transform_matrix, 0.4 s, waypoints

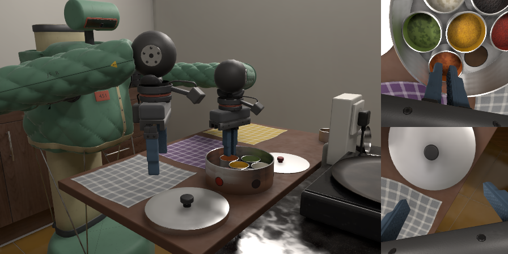R 789 -471 913, 0 0 -100, 50 -87 0, 110. L 814 -185 844, 0 0 -100, -37 -93 0, 9. Base. Camera 1189 -959 1146, -53 81 -26, 84 54 -2
right matrix: 0.866 0.500 -0.004 0.789 0.500 -0.866 0.003 -0.471 -0.002 -0.004 -1.000 0.913; gripper: 0.110
left matrix: 0.927 -0.374 0.004 0.814 -0.374 -0.927 0.002 -0.185 0.003 -0.003 -1.000 0.844; gripper: 0.009
base: 0.000 0.000 0.000

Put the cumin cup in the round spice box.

right matrix: 0.869 0.495 -0.004 0.789 0.495 -0.869 0.005 -0.471 -0.001 -0.006 -1.000 0.913
left matrix: 0.926 -0.377 -0.004 0.830 -0.377 -0.926 0.002 -0.144 -0.004 0.000 -1.000 0.887
